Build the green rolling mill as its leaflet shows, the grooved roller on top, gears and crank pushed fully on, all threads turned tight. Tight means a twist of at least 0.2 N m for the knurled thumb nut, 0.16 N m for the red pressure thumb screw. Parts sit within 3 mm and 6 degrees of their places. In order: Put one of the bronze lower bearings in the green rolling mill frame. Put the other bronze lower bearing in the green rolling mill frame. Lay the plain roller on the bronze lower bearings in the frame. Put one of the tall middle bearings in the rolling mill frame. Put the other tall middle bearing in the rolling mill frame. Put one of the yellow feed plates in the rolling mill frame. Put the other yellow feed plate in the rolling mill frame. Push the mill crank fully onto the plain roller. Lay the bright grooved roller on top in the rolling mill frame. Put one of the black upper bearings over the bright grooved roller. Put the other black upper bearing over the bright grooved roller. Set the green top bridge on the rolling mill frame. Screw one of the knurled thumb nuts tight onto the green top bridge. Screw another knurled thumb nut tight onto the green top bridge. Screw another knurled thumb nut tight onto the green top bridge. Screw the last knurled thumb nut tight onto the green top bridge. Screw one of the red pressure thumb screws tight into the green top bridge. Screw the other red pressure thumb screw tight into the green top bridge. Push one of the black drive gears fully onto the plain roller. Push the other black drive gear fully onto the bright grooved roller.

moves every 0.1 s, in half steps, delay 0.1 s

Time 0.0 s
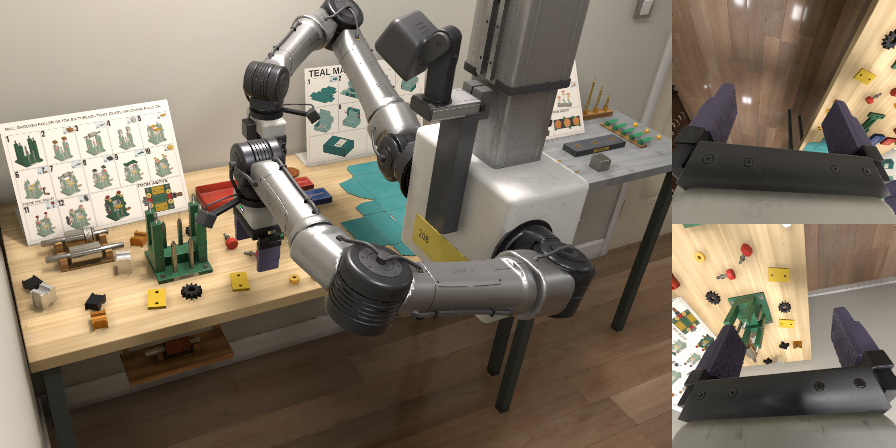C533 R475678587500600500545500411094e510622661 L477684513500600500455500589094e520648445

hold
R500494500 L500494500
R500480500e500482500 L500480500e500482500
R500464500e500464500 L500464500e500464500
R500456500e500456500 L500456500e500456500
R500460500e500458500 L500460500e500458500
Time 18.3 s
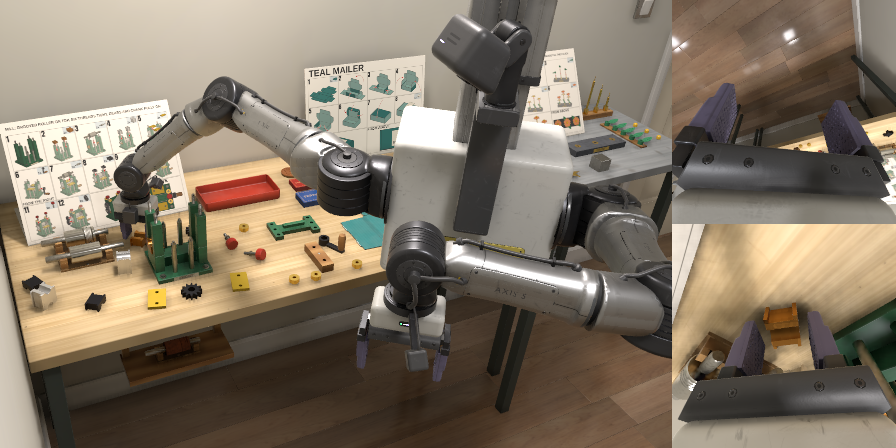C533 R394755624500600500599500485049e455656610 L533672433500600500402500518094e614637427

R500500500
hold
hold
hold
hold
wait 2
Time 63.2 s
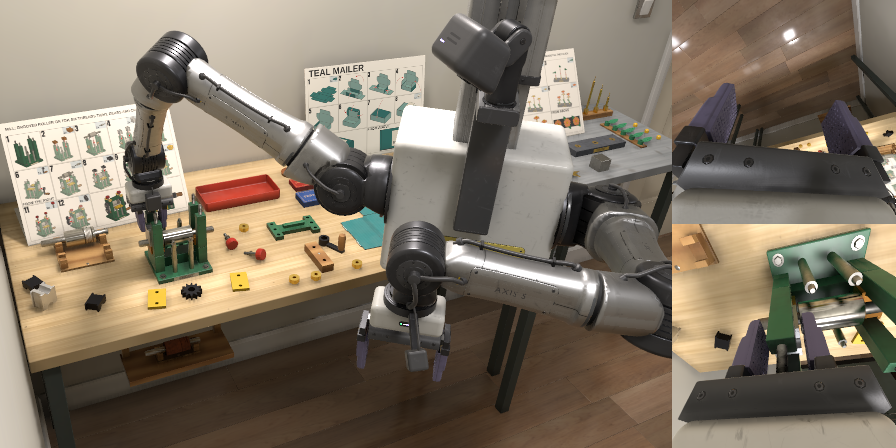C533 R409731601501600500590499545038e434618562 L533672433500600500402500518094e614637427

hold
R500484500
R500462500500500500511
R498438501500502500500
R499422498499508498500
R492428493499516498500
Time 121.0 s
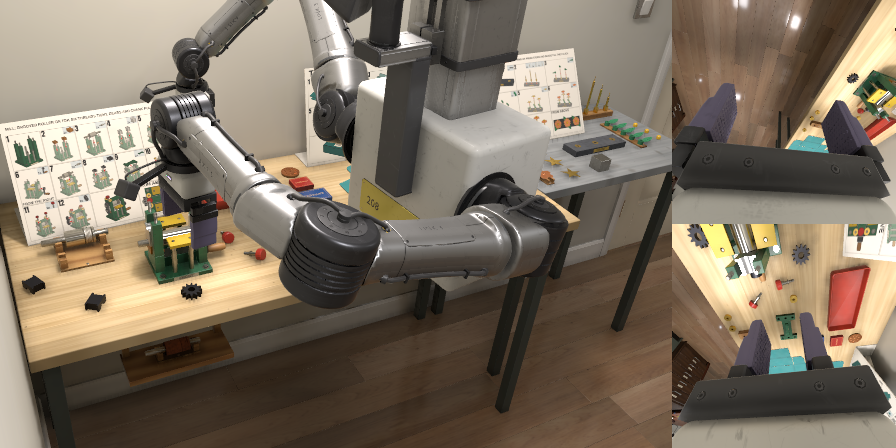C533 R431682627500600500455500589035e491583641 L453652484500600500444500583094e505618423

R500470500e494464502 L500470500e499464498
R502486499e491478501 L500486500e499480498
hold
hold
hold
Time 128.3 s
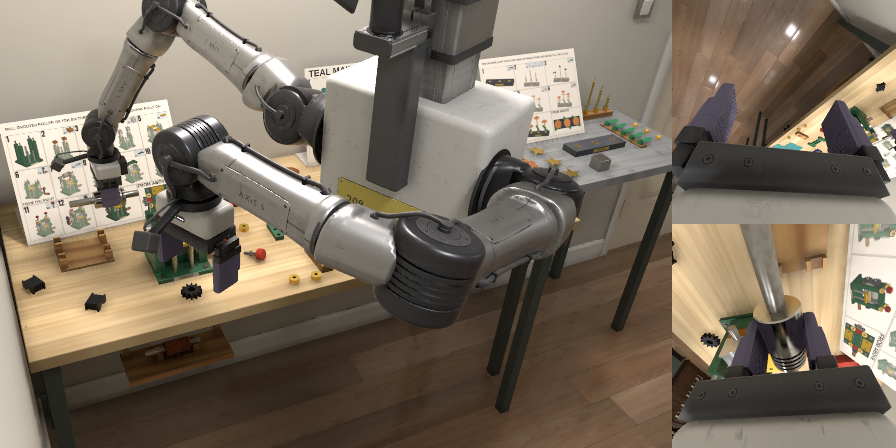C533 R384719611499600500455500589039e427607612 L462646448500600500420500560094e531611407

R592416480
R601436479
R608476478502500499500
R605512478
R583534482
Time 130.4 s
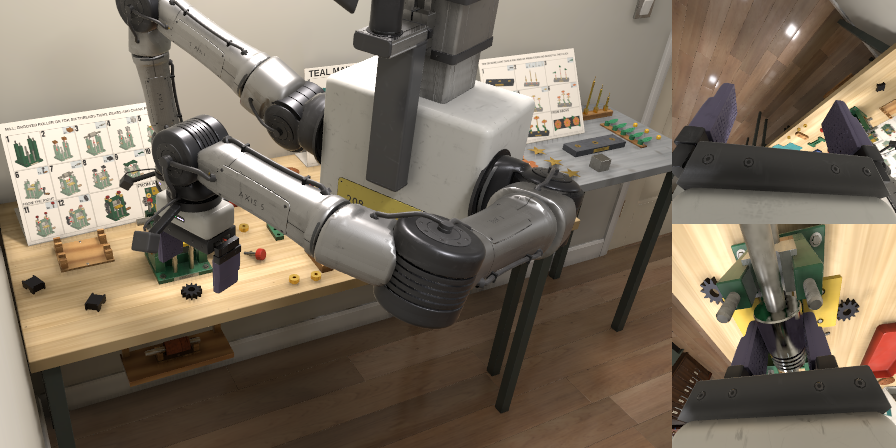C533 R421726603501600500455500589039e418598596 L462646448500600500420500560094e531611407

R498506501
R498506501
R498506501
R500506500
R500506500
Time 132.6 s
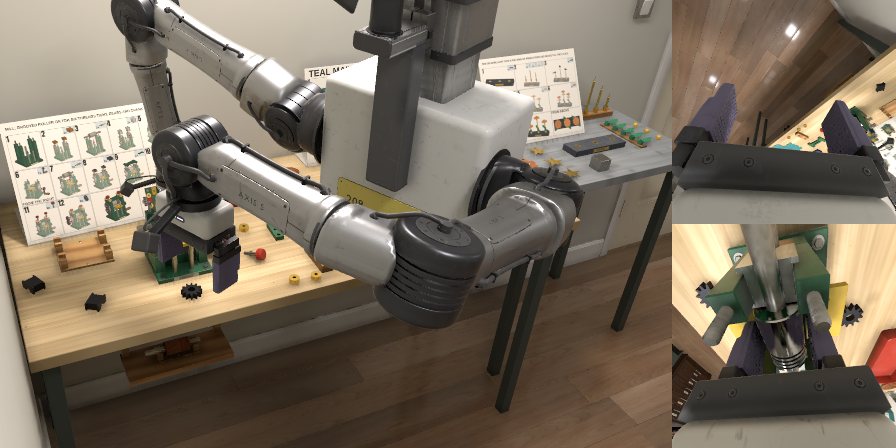C533 R421730603500600500455500589047e416602596 L462646448500600500420500560094e531611407

R496430495500496500500
R489422488500492503500
R479424478498486504500
R466442463496476505500
R448470446493464508500
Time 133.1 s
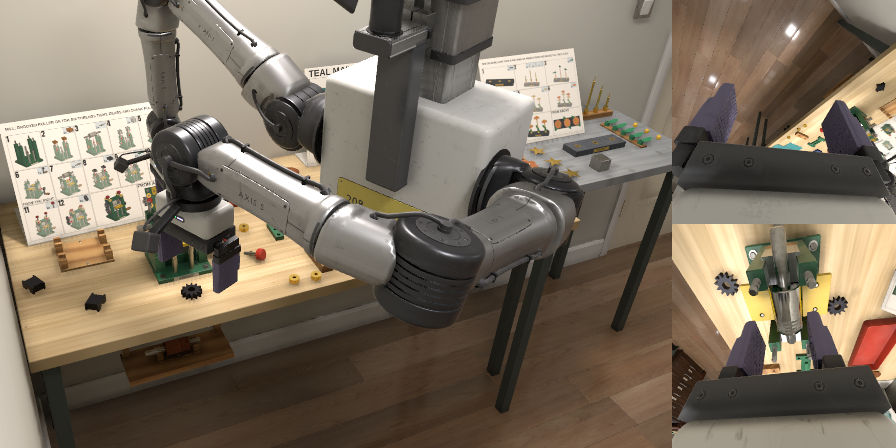C533 R419712601498600499449500586047e427584597 L462646448500600500420500560094e531611407

R438502432490456510500
R434534427490452510500
R435558428490454510500
R438570432489456508500
R444574437489458505500
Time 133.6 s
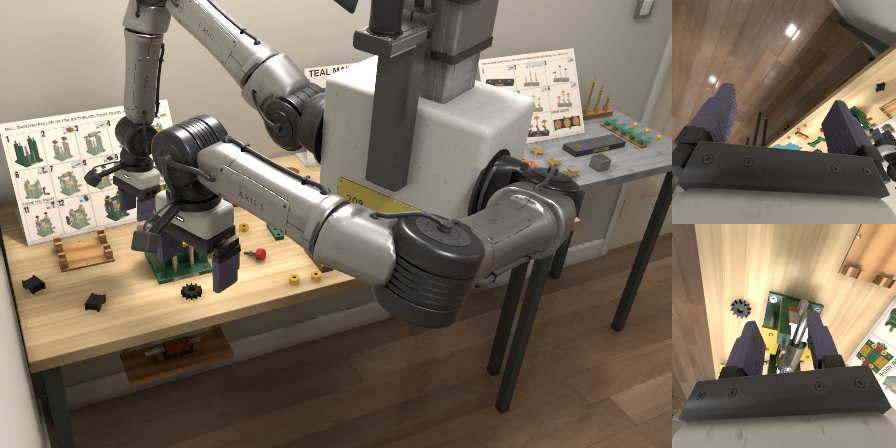C533 R403715583492599489419500559047e423589595 L462646448500600500420500560094e531611407

R445578438489458505500
R446578440489460505500
R449574443489464505500
R457562452491468504500
R469544464492476503500
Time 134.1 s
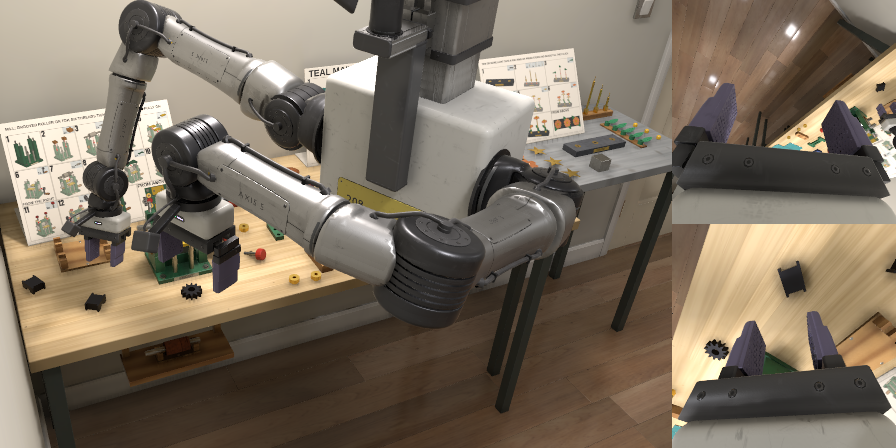C533 R388735566495597477403500525047e417617603 L462646448500600500420500560094e531611407

R480526480496486501500
R491512491
hold
hold
hold
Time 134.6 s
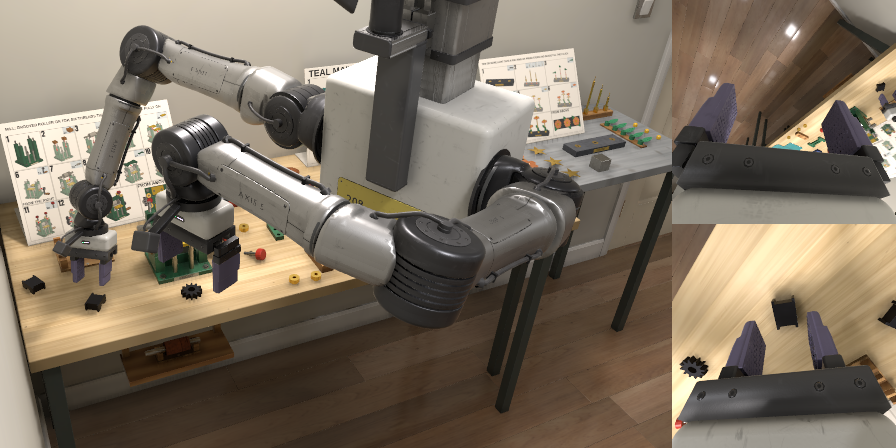C533 R384742560497596473401500513047e416628604 L462646448500600500420500560094e531611407

hold
R500516497
R500534493
R499546488
R499546488
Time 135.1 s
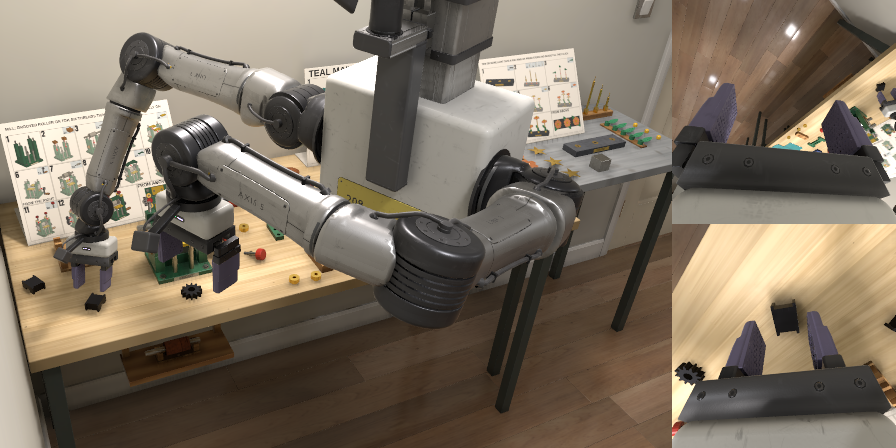C533 R384747560497596473401500513047e415632604 L462646448500600500420500560094e531611407

R499538491
R500528493
R499514496
hold
hold
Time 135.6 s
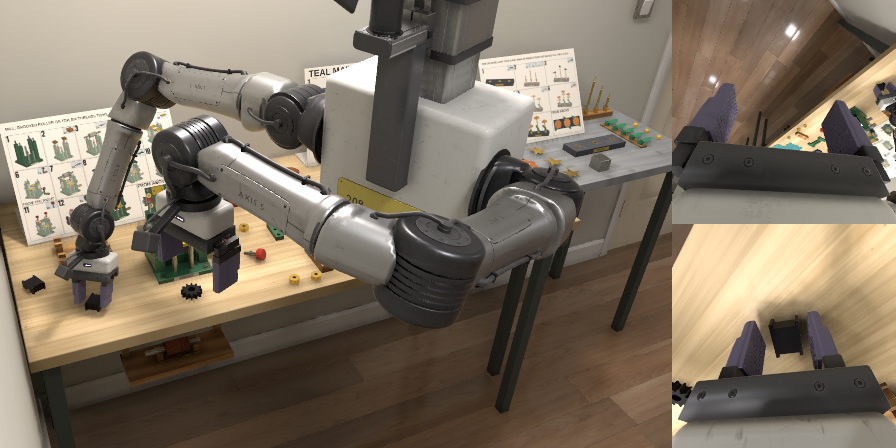C533 R384755557497596473401500513047e415641603 L462646448500600500420500560094e531611407

R498498501500502500473
hold
R500500500
hold
hold
hold
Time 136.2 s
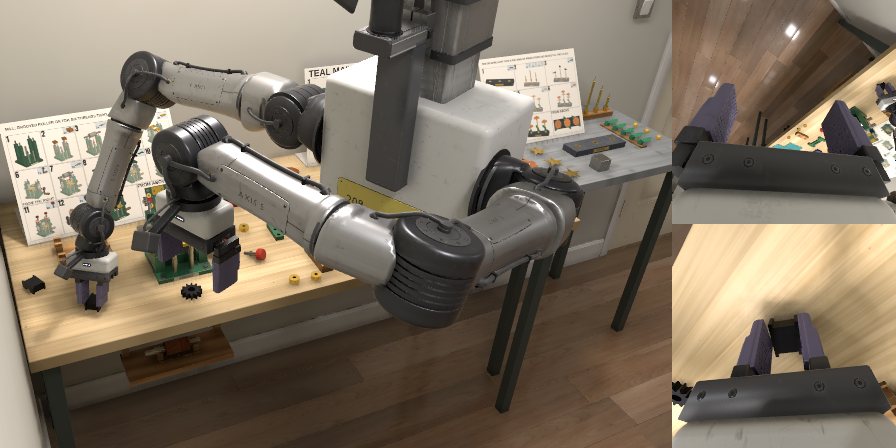C533 R383754558497596473401500514031e415641603 L462646448500600500420500560094e531611407

hold
hold
R504480505500508500500
R505458511500518500500
R509448519501530502500
R512448523500540500500
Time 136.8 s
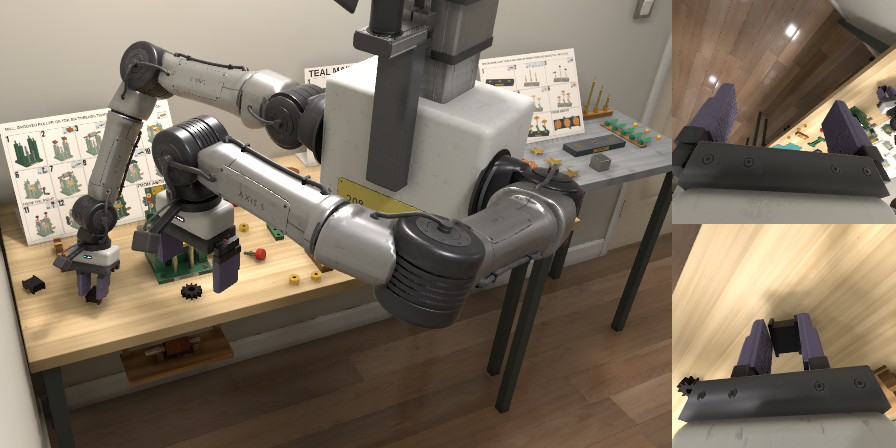C533 R384749559494596473403500523031e415636603 L462646448500600500420500560094e531611407

R515448524500546500500e508432504
R513448525500546500500e514438509
R516450525500548500500e521450519
R514452527500548500500
R514452527498550501500
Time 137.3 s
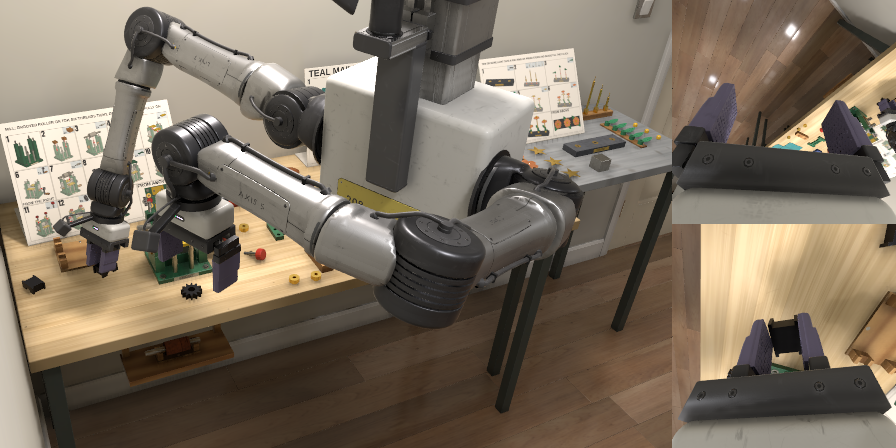C533 R388735566483596479421500561031e418619606 L462646448500600500420500560094e531611407

R520436537500564500500
R527416547500578500500
R528410552500586500500
R530414552500588500500
R532426551500588500500
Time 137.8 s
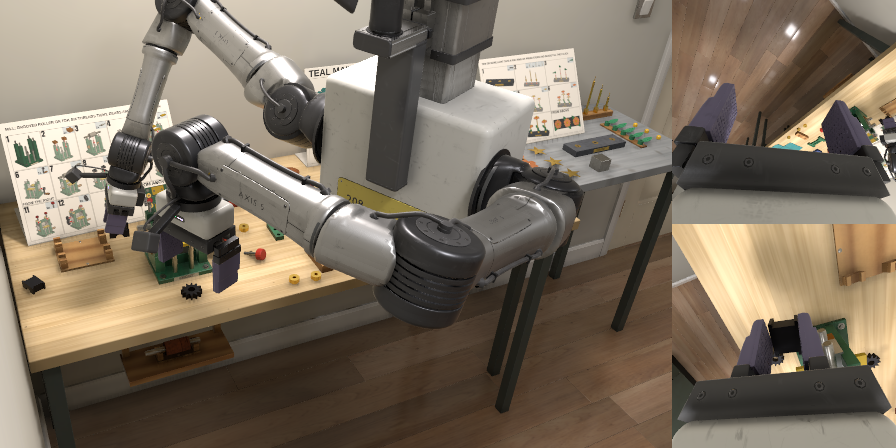C533 R394715578473596494476500597031e432604616 L462646448500600500420500560094e531611407

R533442552500588500500
R532464551500588500500
R532486551500588500500e532492516
R532508551500588500500e514508512
R531526549500584500500
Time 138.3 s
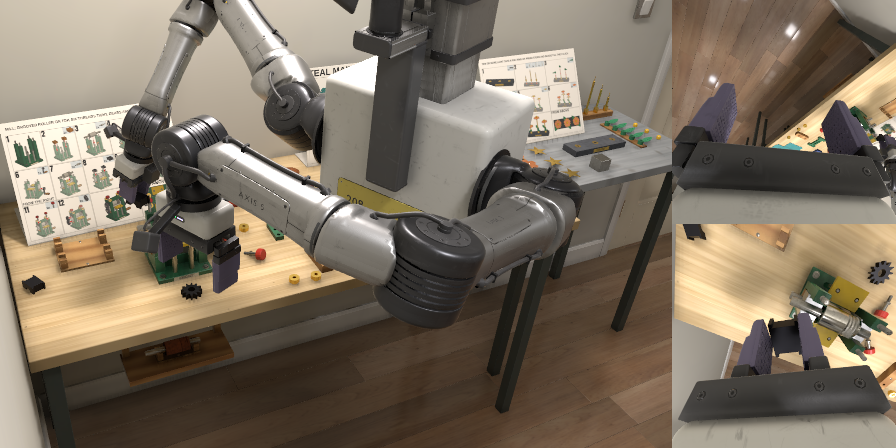C533 R403704592477596516556500583031e447596624 L462646448500600500420500560094e531611407

R527534540500570500500
R522536531500554500500
R513536518500532500500
R505538506500514500500
R502526499
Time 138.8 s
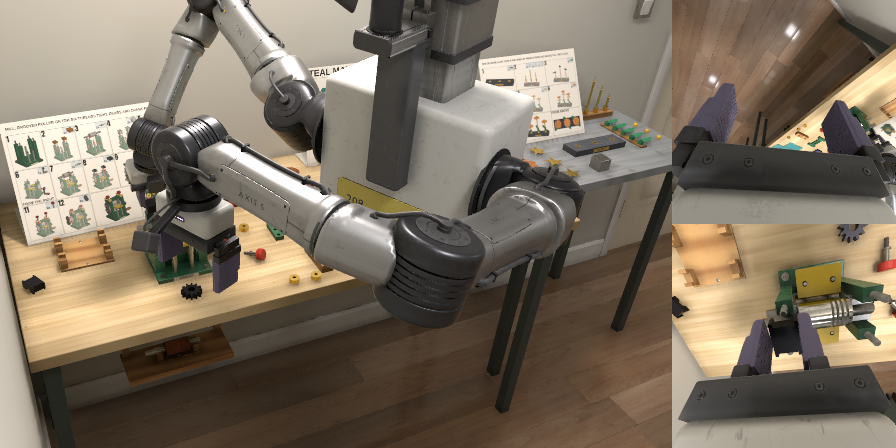C533 R409714600488596525589500545031e446603626 L462646448500600500420500560094e531611406

hold
hold
hold
R500500500
R498504501
R498508501500498500500
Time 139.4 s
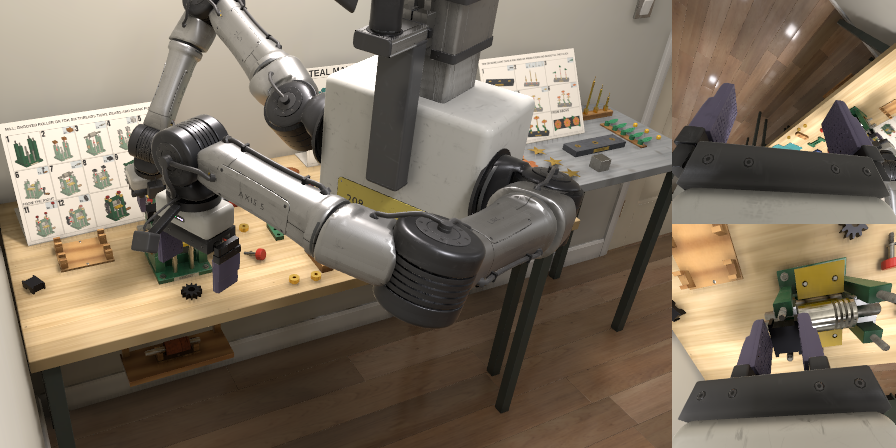C533 R409716600488596525590500544031e444605626 L462646448500600500420500560094e531611407

R500510500
R500510500
R500510500
R500510500
R498512501
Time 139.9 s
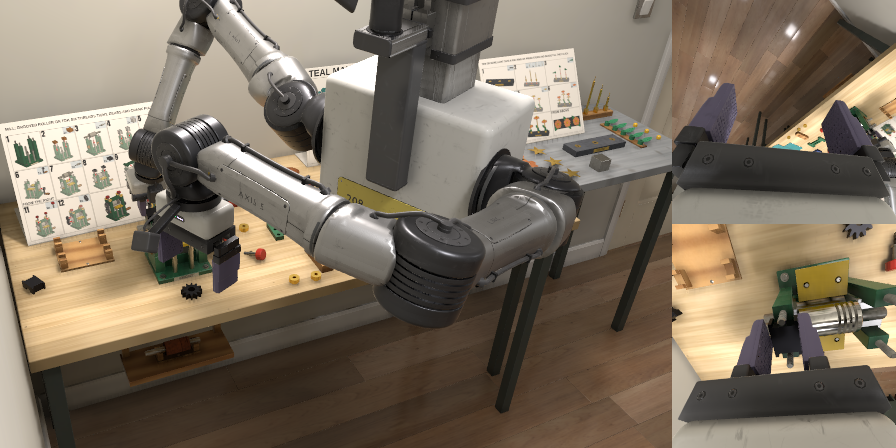C533 R409719600487596524589500545031e443607626 L462646448500600500420500560094e531611407

R498512501
R498510501
R498508501
R498506501
hold
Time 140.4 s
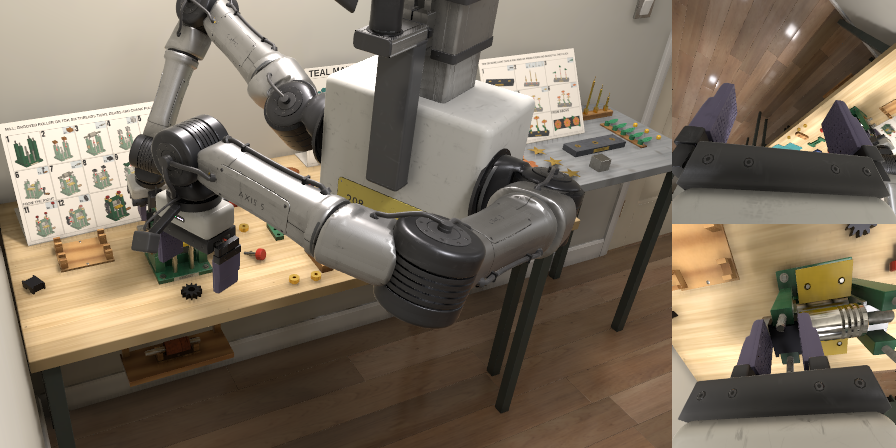C533 R409722600488596524589500545031e441609625 L462646448500600500420500560094e531611407

hold
hold
R498500501500500500510
R498500501500500500507
hold
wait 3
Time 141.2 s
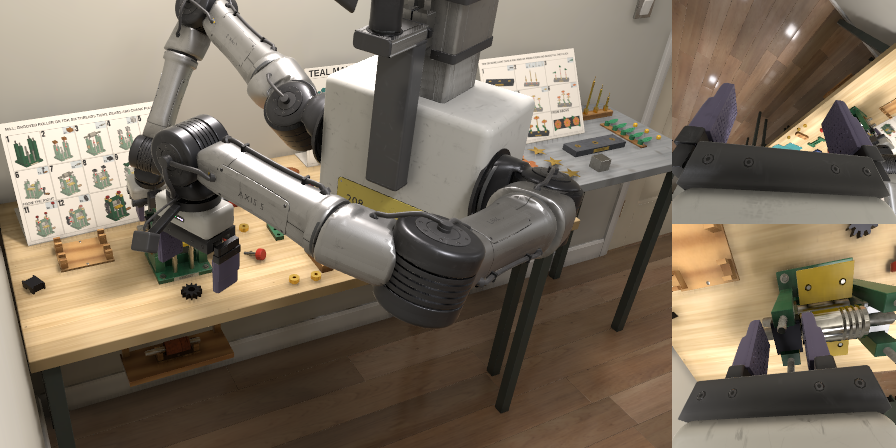C533 R408722601488596524589500545038e441609625 L462646448500600500420500560094e531611407

R502490499
R502472499500498500500
R499456498497496500504
R493448498497492500500
R479460491497490500500
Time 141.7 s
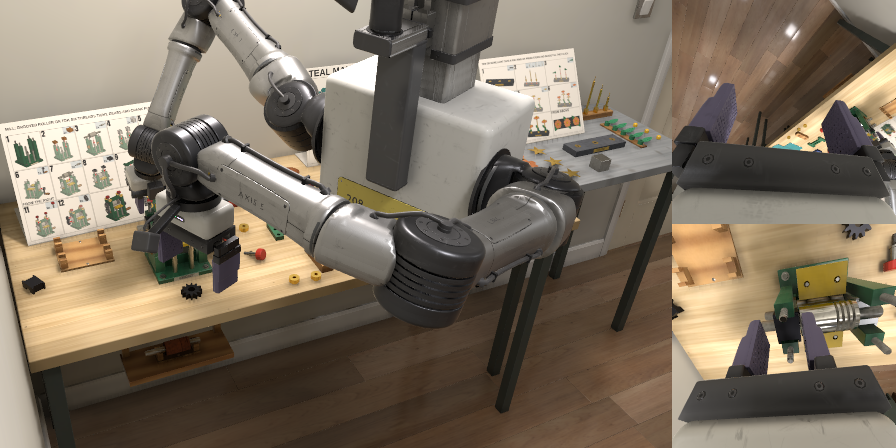C533 R408715600487596523588500547038e444605626 L462646448500600500420500560094e531611406

R456486480496486498500
R433514469495484496500
R417536461496484495500
R408548458496484498500
R407552457496484498500
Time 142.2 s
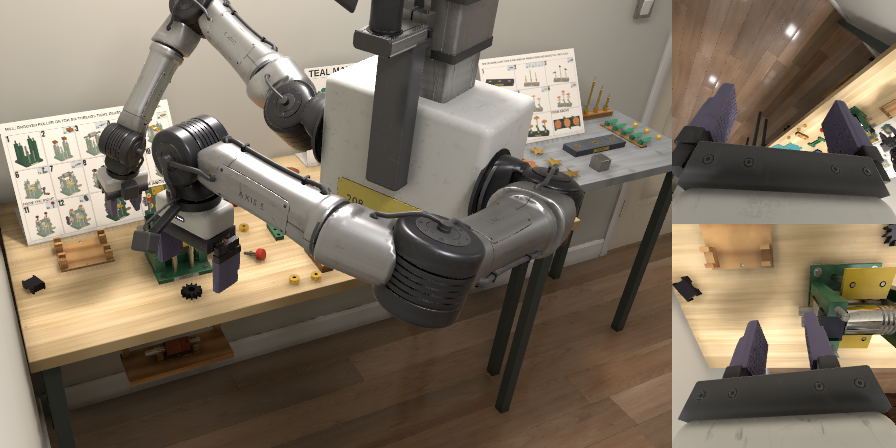C533 R392717593487598518581500559042e438608623 L462646448500600500420500560094e531611407

R408550458496484498500
R408550458496482498500
R408552458496482498500
R407554457496484498500
R409550457498484497500
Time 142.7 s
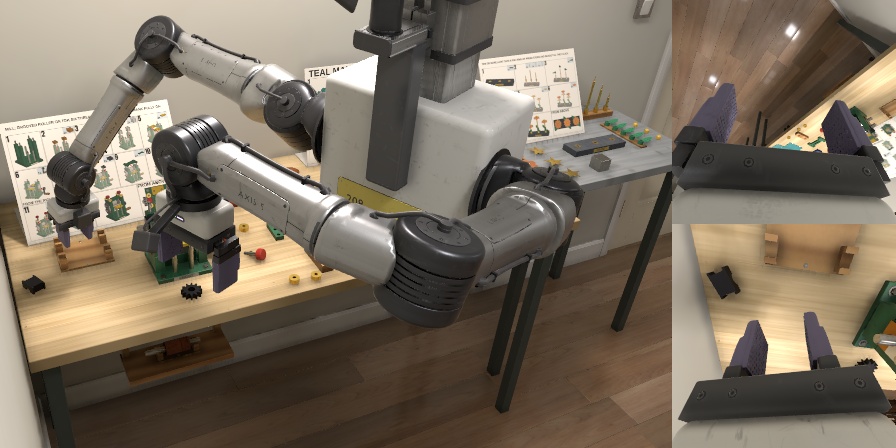C533 R367731581488599512571500571042e422626611 L462646448500600500420500560094e531611407

R415548461498484497500
R426540467497488500500
R446530477498490501500
R468518486500494500500
R486506495
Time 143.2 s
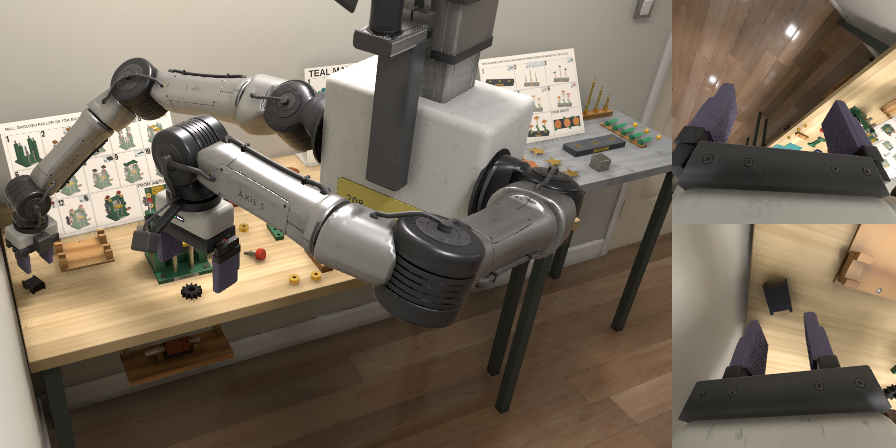C533 R349742572489599508562500579042e411644596 L462646448500600500420500560094e531611407

hold
R500500503
hold
R498508501
R497524502
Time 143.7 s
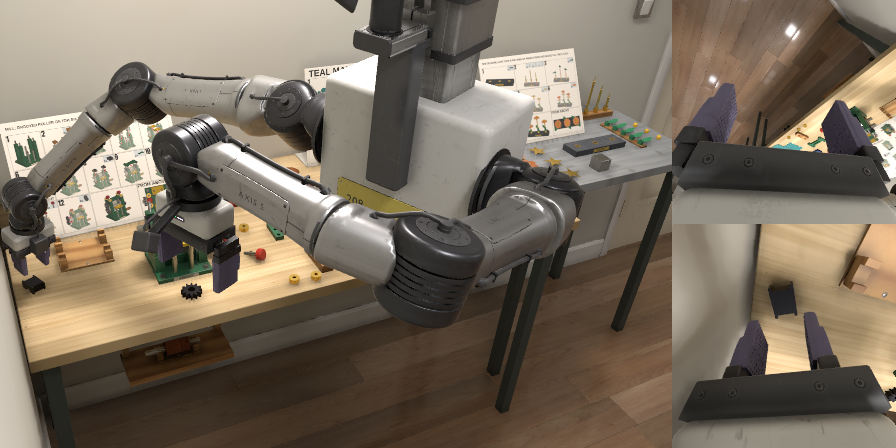C533 R348742572489599509562500579042e411645595 L462646448500600500420500560094e531611407

R495540504
R494548505
R495546506
R496534505
R497522502
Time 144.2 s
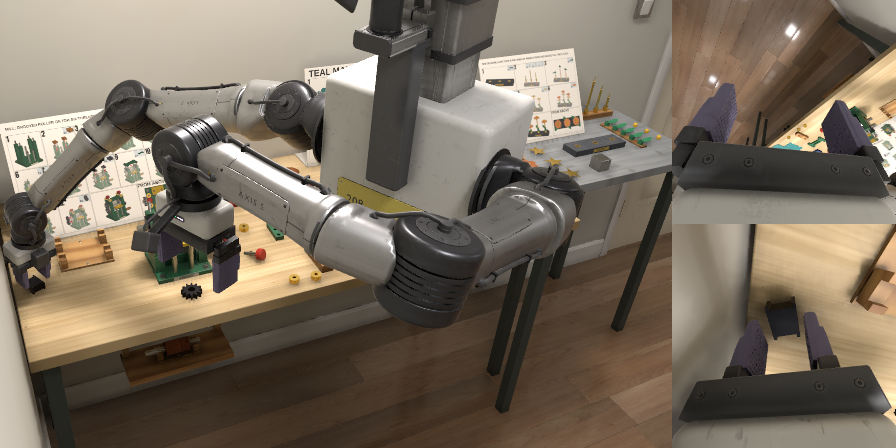C533 R346753573489599509562500579042e410653589 L462646448500600500420500560094e531611407

hold
hold
R500498500500498500478
R500500500
hold
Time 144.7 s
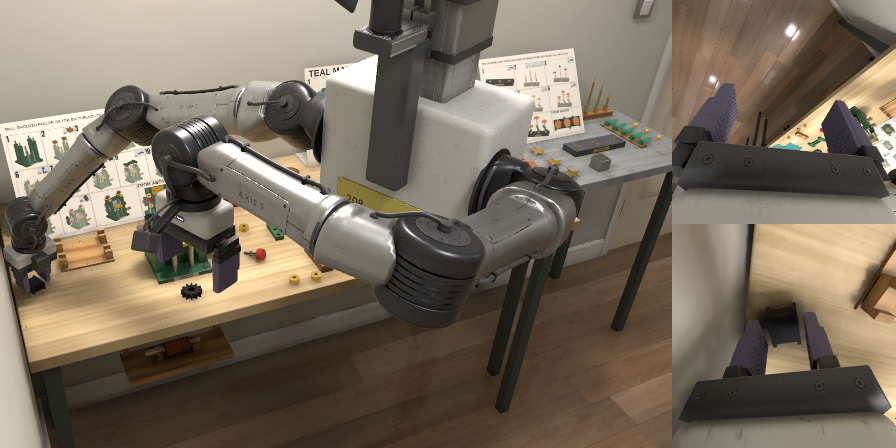C533 R346755573489599509561500579042e409655588 L462646448500600500420500560094e531611407

hold
hold
hold
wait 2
R507484502500502500500
R516464505
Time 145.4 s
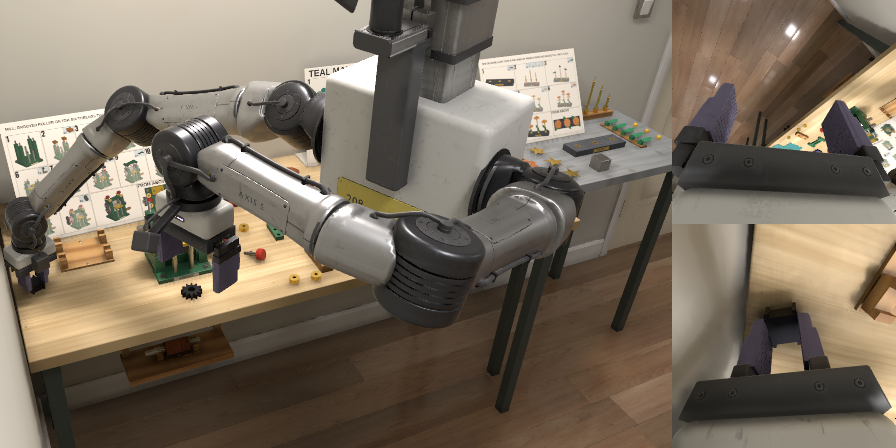C533 R346755573489599509561500579031e409655588 L462646448500600500420500560094e531611407

R536446518500506500500
R559436526500510500500
R578428532500512500500
R586424534499512498500
R590422536499512498500e553414570
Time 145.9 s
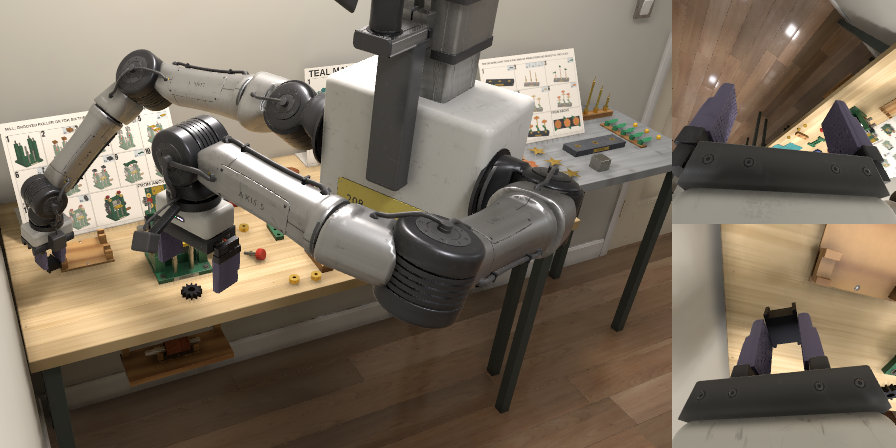C533 R358741578489599510566500575031e415638602 L462646448500600500420500560094e531611406

R589422537499514498500
R590422536499514498500
R590422536500514497500
R590422536502514499500
R590424536500512500500
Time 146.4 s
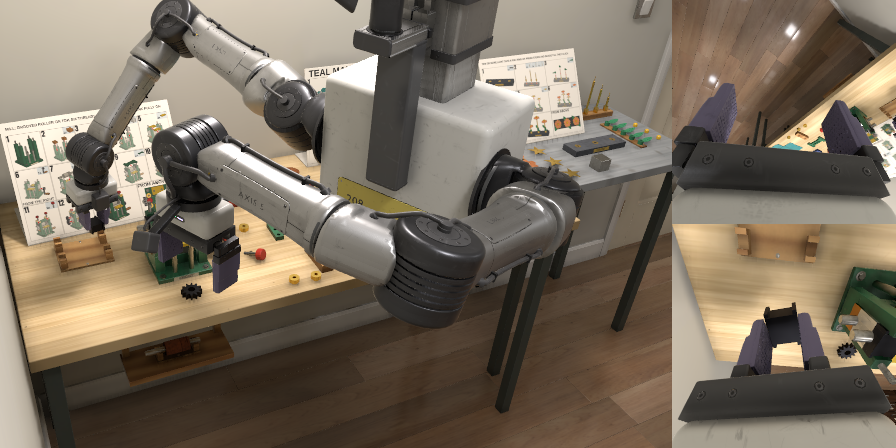C533 R382719588490599510575500566031e431615619 L462646448500600500420500560094e531611406

R595432539499514498500e584428530
R602446542500516497500e589432527
R609472544500516497500e581446520
R612496545500516500500
R608518543500516500500
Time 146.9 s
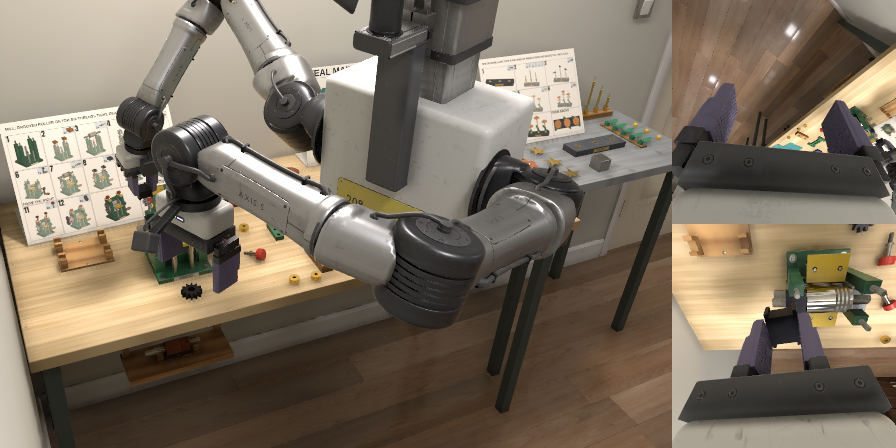C533 R409704599492599512583500556031e453596627 L462646448500600500420500560094e531611407

R599532537499514498500
R578536529499512498500
R555534522500508500500
R528536512502504499500
R511534505
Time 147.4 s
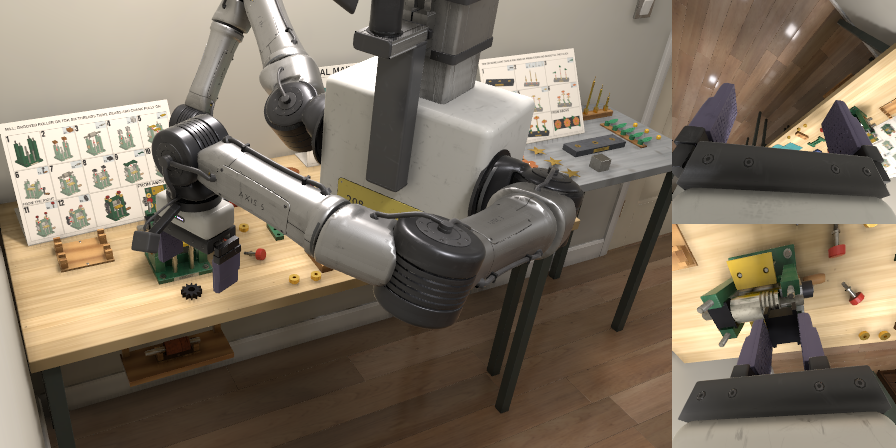C533 R432712608493599512589501545031e466596632 L462646448500600500420500560094e531611407

R500522500
hold
hold
hold
R501502502
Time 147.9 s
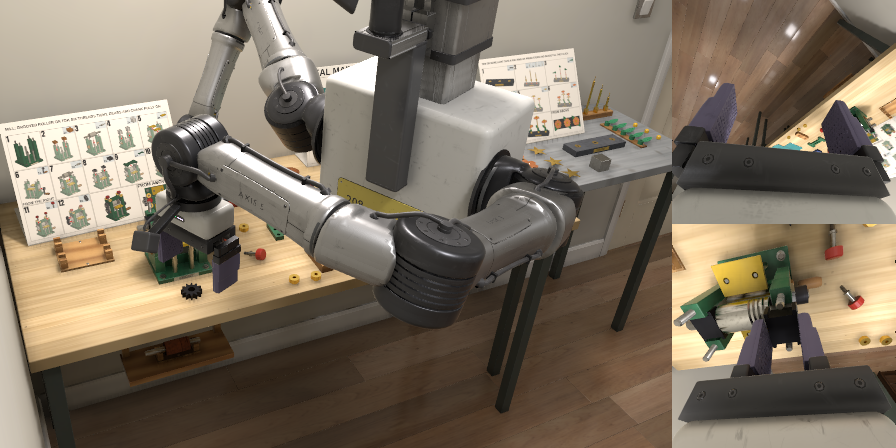C533 R433717609494599513589500545031e464600634 L462646448500600500420500560094e531611407

R501506502498500501500
R500510500
R500510500497500500500
R500510500
R501510502
